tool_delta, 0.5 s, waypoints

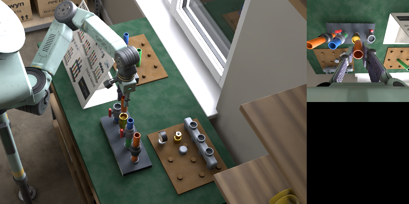R 6 1434 1104, 0 100 1, -38 -1 92, 24. Base. Camera 2431, 7 79 61, 100 -8 0

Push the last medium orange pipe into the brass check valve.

R504493499501500501476 B500500500
